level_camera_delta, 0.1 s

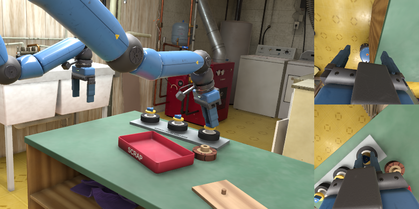R 215 308 1025, 32 94 14, 41 0 -91, 23. L -279 297 1214, 0 100 0, 72 0 -69, 94. Base. Camera 385, 2 25 97, 100 -8 0

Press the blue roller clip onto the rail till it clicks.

R502500502500500500515 L501501501500500500500 B500500500
